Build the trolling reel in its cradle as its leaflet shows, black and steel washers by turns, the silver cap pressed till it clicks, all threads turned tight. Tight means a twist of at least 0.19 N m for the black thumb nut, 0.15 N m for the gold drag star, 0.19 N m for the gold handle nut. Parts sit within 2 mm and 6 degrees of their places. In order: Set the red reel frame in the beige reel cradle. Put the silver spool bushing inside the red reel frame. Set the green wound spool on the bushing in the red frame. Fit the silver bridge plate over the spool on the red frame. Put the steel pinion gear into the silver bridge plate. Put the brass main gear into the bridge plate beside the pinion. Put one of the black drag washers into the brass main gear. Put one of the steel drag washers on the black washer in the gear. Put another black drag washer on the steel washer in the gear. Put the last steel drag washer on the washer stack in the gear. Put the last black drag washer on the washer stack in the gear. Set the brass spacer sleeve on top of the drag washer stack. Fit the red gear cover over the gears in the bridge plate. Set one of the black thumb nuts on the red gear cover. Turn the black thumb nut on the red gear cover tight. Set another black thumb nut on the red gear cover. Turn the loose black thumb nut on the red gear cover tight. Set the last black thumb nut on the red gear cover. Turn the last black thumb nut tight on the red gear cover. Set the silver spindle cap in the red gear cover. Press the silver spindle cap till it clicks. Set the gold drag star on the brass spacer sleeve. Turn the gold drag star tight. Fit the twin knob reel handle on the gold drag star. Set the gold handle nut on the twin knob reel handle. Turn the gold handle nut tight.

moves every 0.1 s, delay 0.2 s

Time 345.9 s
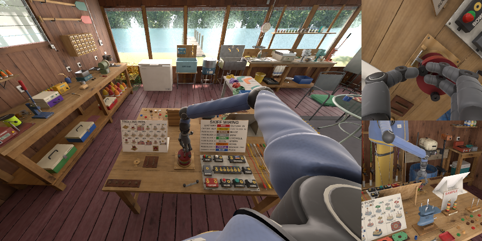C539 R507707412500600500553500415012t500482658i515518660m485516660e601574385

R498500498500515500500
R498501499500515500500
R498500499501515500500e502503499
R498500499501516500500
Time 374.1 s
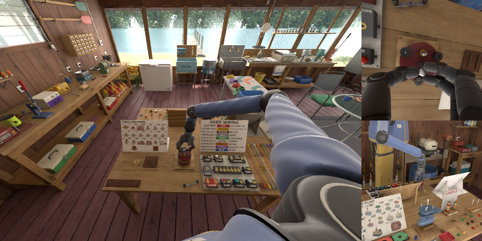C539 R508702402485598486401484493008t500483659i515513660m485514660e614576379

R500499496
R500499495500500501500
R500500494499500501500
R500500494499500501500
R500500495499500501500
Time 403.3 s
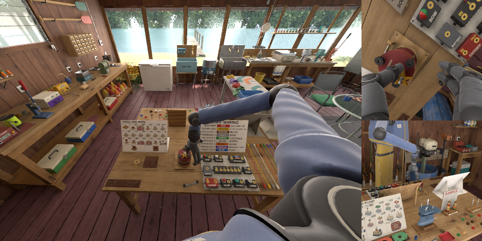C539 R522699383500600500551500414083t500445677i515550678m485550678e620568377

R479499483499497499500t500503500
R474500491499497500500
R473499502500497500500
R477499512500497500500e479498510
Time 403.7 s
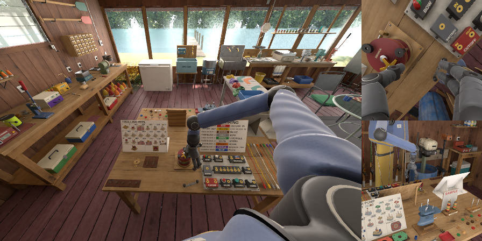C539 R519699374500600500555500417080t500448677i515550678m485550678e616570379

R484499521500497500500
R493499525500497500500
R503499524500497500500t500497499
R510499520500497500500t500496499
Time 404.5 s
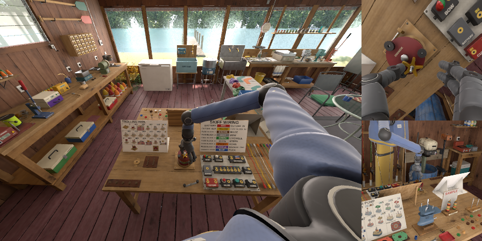C539 R512699387500600499562499422080t500448676i515550678m485550678e610569382

R499490499
R499492498t500501500
R499494499
Rt500505501i500496500m500496500
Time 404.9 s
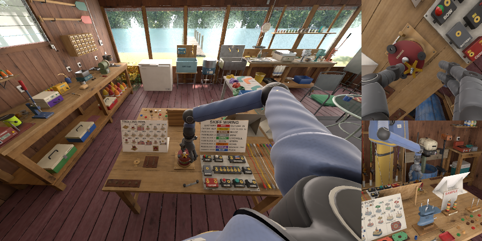C539 R514696388500600500562500422081t500447676i515550678m485550678e611567381

Rt500511492i500488488m500488488
R499499499t500512488i500488487m500488487
R498499500t500512484i500488485m500488485
R497499500t500510489i500489492m500490492
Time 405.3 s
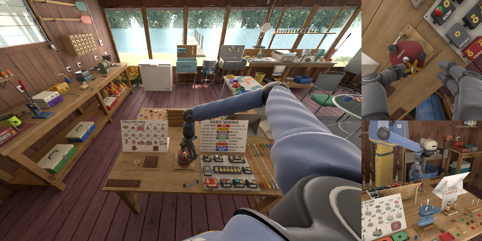C539 R514695388500600500562500422069t500453675i515544675m485544675e612567381

R496500501i500495496m500492496
R496500501t500504498i500498499m500498499
R496499502t500503500i500497499m500497499
R495499502t500501502i500499500m500499500
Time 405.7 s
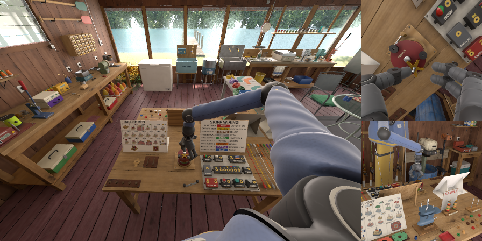C539 R513695389500600500562500422041t500467659i515530661m485530661e611567382

R495499503t500497504i500495498m500494498
R495500503t500502500i500499500m500499500
R495500502
R495502501
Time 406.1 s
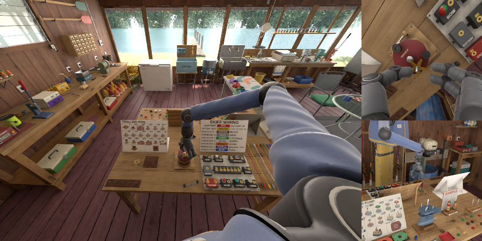C539 R511696390500600500562500422037t500468660i515528660m485527660e609567383

R496503501t500501499
R497503501
R498502501e497500501
R498502500
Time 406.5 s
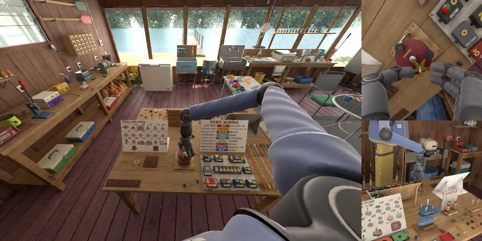C539 R509697391500600500562500422034t500471659i515527660m485527660e607568383

R498501499
R499501499
hold
hold
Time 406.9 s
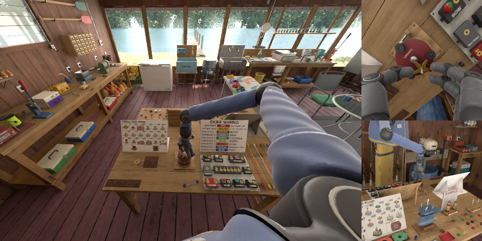C539 R509698392500600500562500422034t500471659i515527660m485527660e606568384

hold
R499503498500503500500
R499506499500506500500
R499507499500506500500
R499505499500505500500
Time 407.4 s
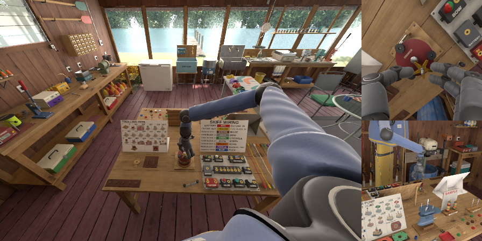C539 R508699392500600500561500421034t500471659i515527660m485527660e606569384

R500504498500504500500
R500502498t500504500i500496500m500496500
R499501498500501500500t500512500i500488500m500488500
R499500499500501500500t500504499i500497499m500497499
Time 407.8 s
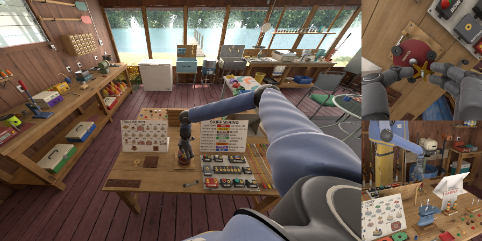C539 R509702392500600500555500416034t500471659i515527660m485527660e605571384

R500500499t500507495i500496497m500496497
R501500499500502500500t500511492i500493495m500494495
R501499499501503500500t500513492i500491495m500491495
R501498499501505500500t500515493i500486495m500489496
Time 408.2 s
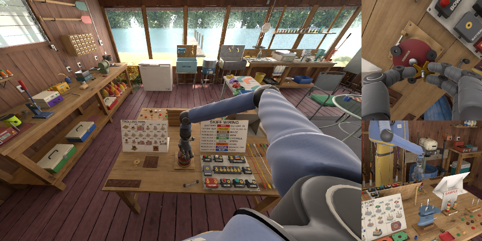C539 R508703392500600499553500415022t500477658i515522659m485521659e605571384

R500498499500509500500m500488496
R500499499500513500500t500515492i500485494
R500499499500515500500t500516491i500484493m500487494
R500499499500516500500
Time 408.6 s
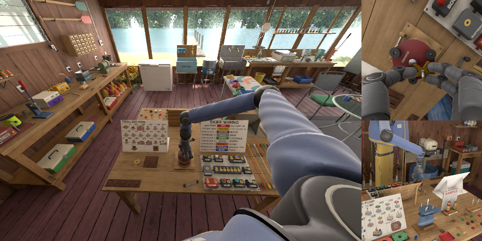C539 R508703392500600500547500412020t500478658i515522660m485519659e606572384

R500500499500516499500e500502500
R500500499500515499500
R500500500500513500500
R500500500500511500500
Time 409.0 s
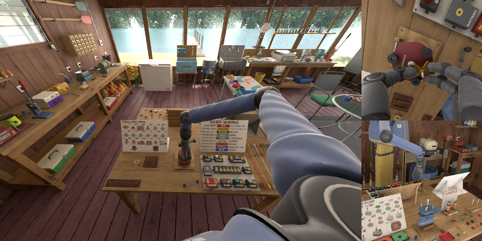C539 R509703392500600500526500403020t500478658i515522660m485519659e606573383

R500500499500509500500
R499500499500509500500
R499500499500509500500
R500500499500509500500
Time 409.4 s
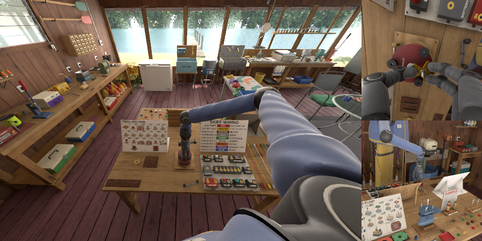C539 R509703392500600500510500400020t500478658i515522660m485519659e606574383

R500500499500509500500
R499500500500509500500
R499500500500509500500
R500500499500509500500
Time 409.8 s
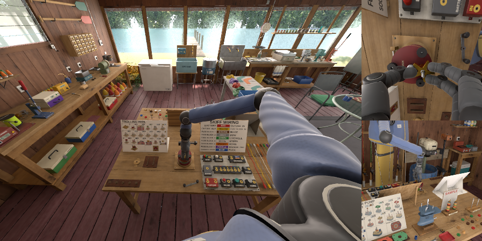C539 R509703392500600500497500400020t500478658i515522660m485519659e607574383

R500499499500499500500
hold
hold
hold
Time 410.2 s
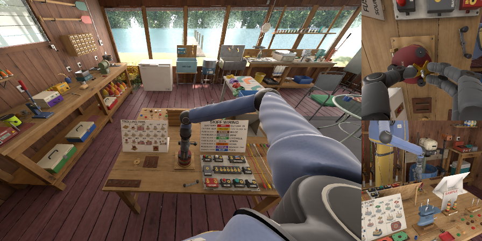C539 R509703392500600500490500400019t500478659i515521660m485519660e607575383

hold
R500499498500502500500
R501500499501502499500
hold
R500500499500501500500
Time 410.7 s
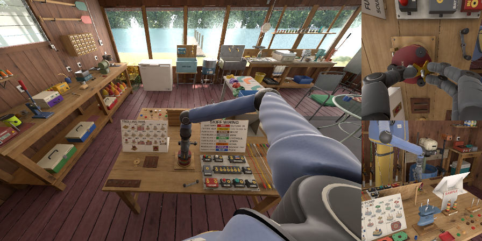C539 R509703392500600500491500400019t500478659i515521660m485519660e607575382

hold
Rt500516491m500486492
hold
hold
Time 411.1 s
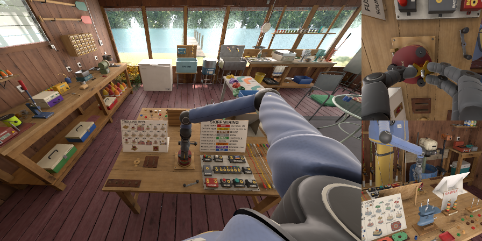C539 R509703393500600500490500401019t500478659i515521660m485520659e607575383

hold
R500500498500502500500
hold
hold
hold
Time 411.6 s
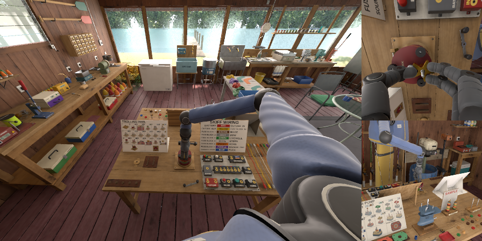C539 R509703392500600500489500401019t500478659i515520660m485520659e607575383

R501499499t500508496i500493497m500492496
Rt500500499i500499500m500499500
R500498499t500498500i500501500m500502500
Rt500497500i500503500m500503500
R500497499t500496500i500505500m500505500
R500496498t500494500i500506500m500506500
R499491498
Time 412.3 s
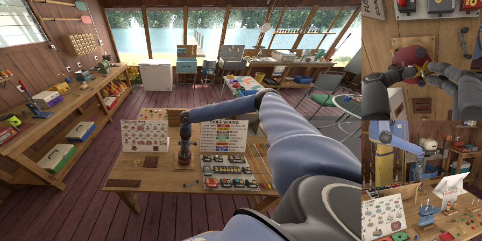C539 R509703392500600500488500401024t500476659i515522660m485522660e607575382

R499484498t500505500i500496500m500496500
R499471497t500508498i500496499m500496499
R500463494500499500500t500505500i500497500m500498500
R503473481500495499500t500502499i500498499m500498499e509487498
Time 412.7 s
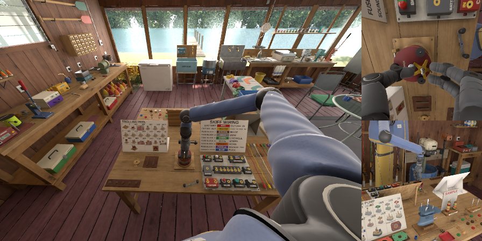C539 R509698392500600500488500401027t500475659i515524660m485524660e608574382

R508493465500491499500t500507497i500493498m500494498e509497496
R512518449500486499500t500499500i500499500m500499500e510511494
R514534440500482500500t500504498i500495498m500495499e510521492
R515543436499480500500t500497503i500502502m500502502e509529491
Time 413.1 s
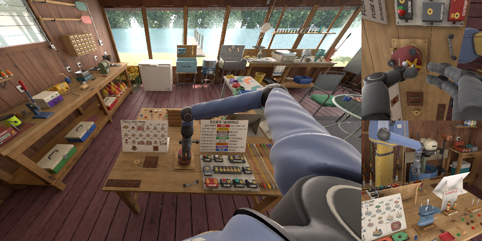C539 R511691383500600501497501400015t500481656i515519659m485519658e611569381

R514544438499481500500t500498502e507531491
R512545448500485500500t500497502e506532491
R509540461500490500500e504528492
R505528477e503519494
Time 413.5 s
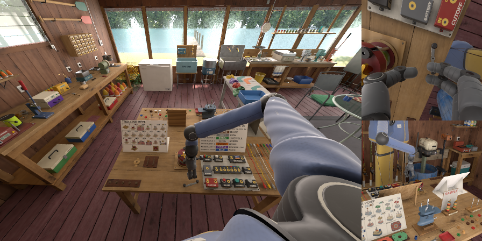C539 R518709358501600500524500403019t500479658i515520660m485520660e613580379

R502516490
R500506498
hold
R500498499500499500500
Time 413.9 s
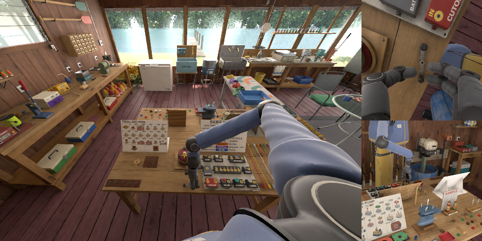C539 R520720350501600500530500405020t500478659i515521660m485521660e613588377

hold
R499499499500500500500
R499499499
hold
hold
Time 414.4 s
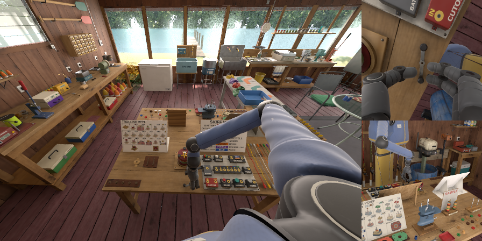C539 R520720350500600500531500405020t500478659i515521660m485521660e613588377

R500508499500501500500
R500517500500502500500
R500524500
R500525500
R500521498
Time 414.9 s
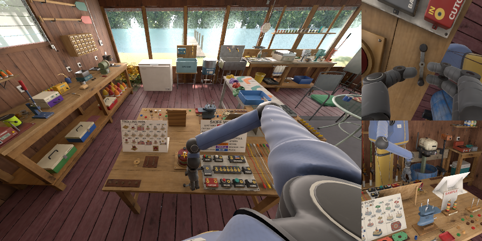C539 R520724350501600500529499404020t500478659i515521660m485521660e613591377

R500514498t500505500i500495500m500496500
R500507498t500506500m500495500
R499502499i500494500m500495500
R499500499t500504500i500494500m500495500
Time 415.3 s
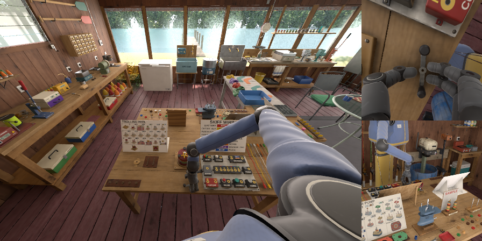C539 R520733350501600499529499404018t500479659i515520660m485520660e612596375

Ri500495500m500495500
Rt500498500i500499499m500498500
Rt500504496i500494496m500495497
Rt500511493i500490493m500491494
Rt500516490i500486492m500487492
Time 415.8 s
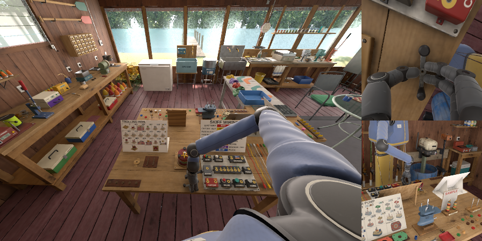C539 R520734351500600500529500404008t500484659i515514661m485515661e612597375

hold
Rt500517490i500485492m500486492
R499498499e502496501
R499493499
R499485500
R499470501500501500500
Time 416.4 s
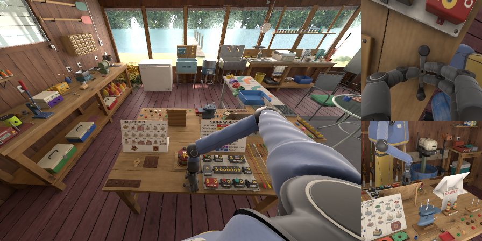C539 R520734351500600500529500404008t500484658i515514661m485514661e612596375

R497456505
R493449520500503500500e505469506
R487448535500505500500e500464509
R483448549500508499500
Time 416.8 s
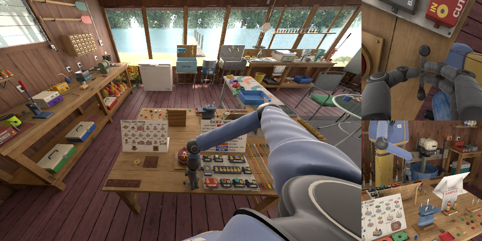C539 R520723352500600500528500404007t500485658i515514661m485515661e614590376

R481448557500510499500
R480448558500510499500
R481449553500508499500e491470509
R486459539500506500500e490467508
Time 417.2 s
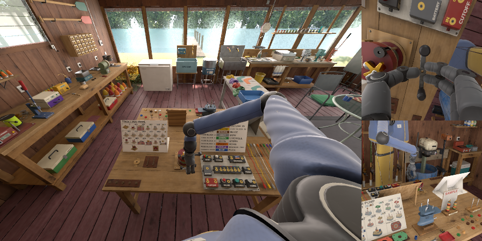C539 R514702370500600500518500402007t500485658i515514661m485515661e612576380

R491474524e489470507
R496492510e493484504
R498504502501501499500
R500508499
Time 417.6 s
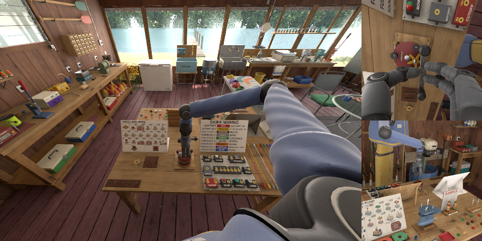C539 R508686387500600500509500400007t500485658i515514661m485515661e608563383

R500507499500500500500t500515490i500484490m500485490
R500504499
R499503498
R499502498
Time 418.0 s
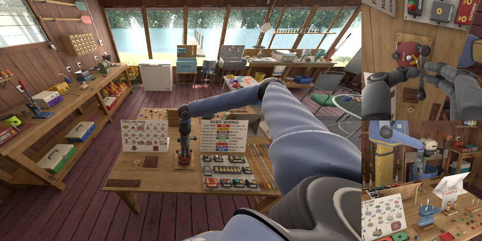C539 R508688388500600500508500400007t500485658i515514661m485515661e607563384

R499501498
hold
R500500499
hold
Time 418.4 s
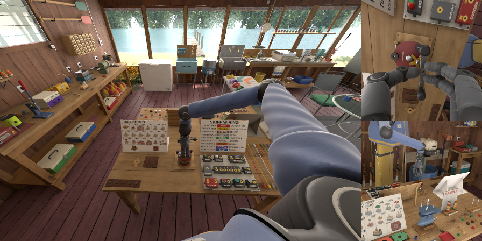C539 R507690388500600500508500400007t500485658i515514661m485515661e606564384

hold
R499498498
hold
hold
hold
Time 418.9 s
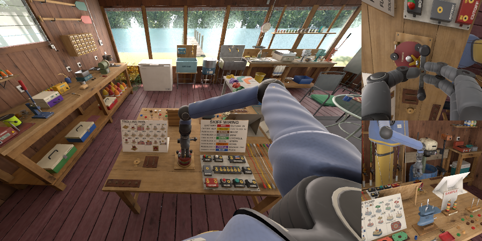C539 R507690388500600500508500400007t500485658i515514661m485515661e606564384

R500499500
R500500502499501500500t500515491m500484490
R500501503
R500502503499501500500
R501502502498501500500
R501501503
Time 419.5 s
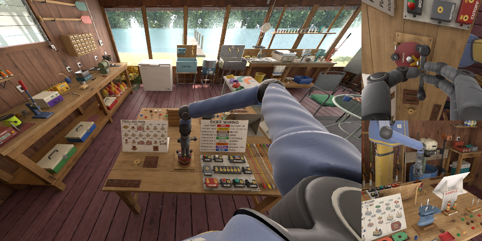C539 R508691389500600499507499400007t500485658i515514661m485514661e606564384

R501501504499501500500
R500501503499501500500
R500502502
R500502500
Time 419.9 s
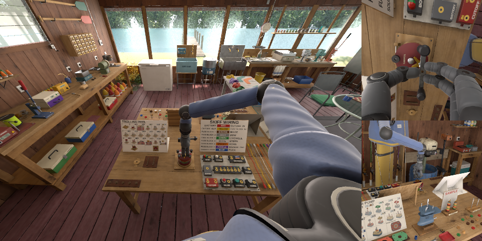C539 R508692391500600497506497400007t500485658i515514661m485514661e607565384

R500503499
R499504499
R499504499
R500504498
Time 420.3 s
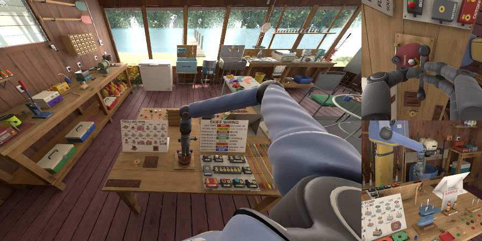C539 R508694392500600496506496400007t500485658i515514661m485514661e606566384

R500504498
R500504498
R499504498
R499504498
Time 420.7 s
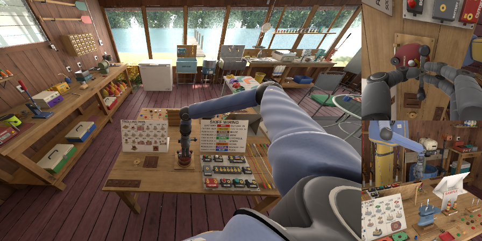C539 R508696392500600496506496400007t500485658i515514661m485514661e606567384

R499504499
R499503499
R499503499500500500500
R499504499
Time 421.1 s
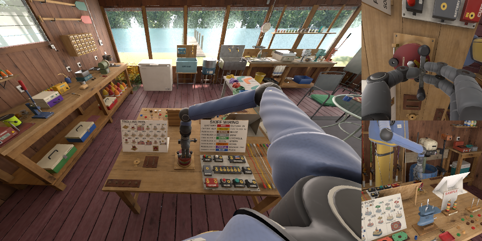C539 R508699392500600496506496400007t500484658i515514661m485514661e606569384

R499503498
R500498499
Rt500515492m500484489
R499499499
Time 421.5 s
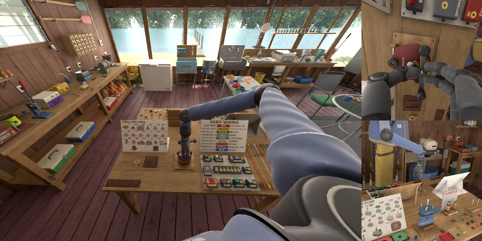C539 R508700392500600496505496400007t500484658i515514661m485514661e605570384

hold
hold
hold
R499498498t500512494i500487493m500487492
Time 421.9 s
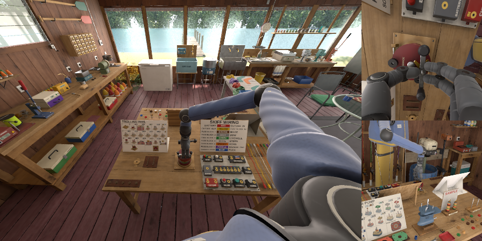C539 R508700392500600496506496400007t500484659i515514661m485514661e605570384

Rt500505497i500495497m500495497
Rt500499500i500501500m500501500
R499497499t500498500i500503500m500503500
Rt500496500i500504500m500504500
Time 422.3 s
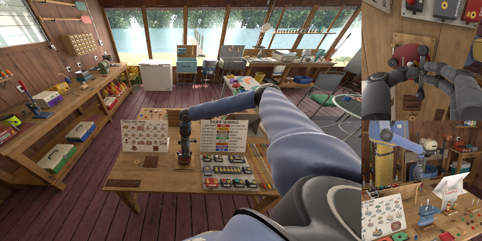C539 R508700392500600496506496400007t500484659i515514661m485514660e605570384

R500495499t500494500i500507500m500506500
R500489498
R500483499t500498500
R500481501i500501499
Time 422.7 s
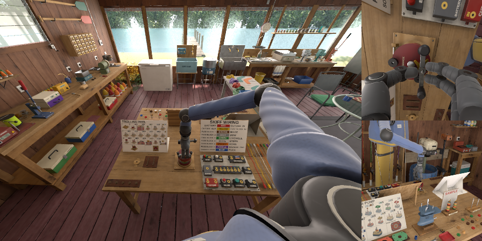C539 R508699392500600496506496400015t500480659i515518661m485518660e606569384

R501483503499501499500t500498500i500502499m500502500
R503487511499504499500
R506491521500506499500
R512493534500509499500
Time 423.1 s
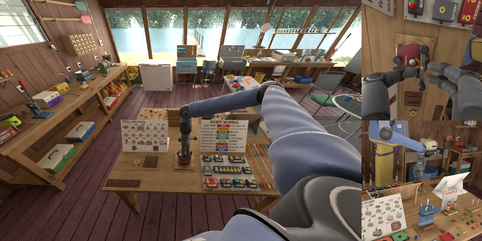C539 R509692393500600495505495400021t500478659i515521660m485521660e607566384

R517494545500512499500e505496498
R522495555501514499500e505496498
R524495560501515499500e501496500
R525496562501515499500e496498502
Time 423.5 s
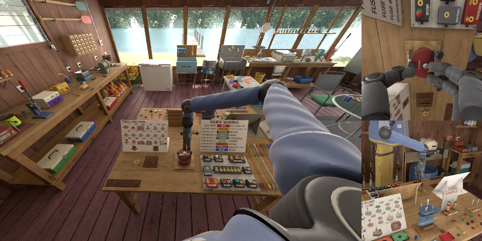C539 R513690406501600495492495400024t500476659i515523660m485522661e609564383

R524495564500515499500
R523496564499514498500
R521498562499513497500e468493513
R520499557498514497500e462491514
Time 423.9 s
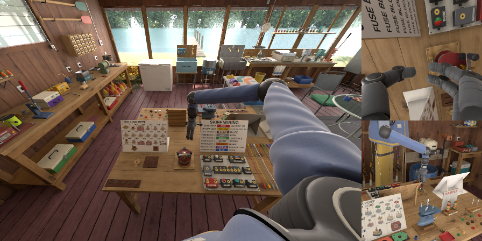C539 R523689433500600494471494404024t500476659i515523660m485522661e607563383

R521498552498515496500
R526502549498520495500e455509514
R529506547498523495500e445506515
R528508541499521495500e443508513
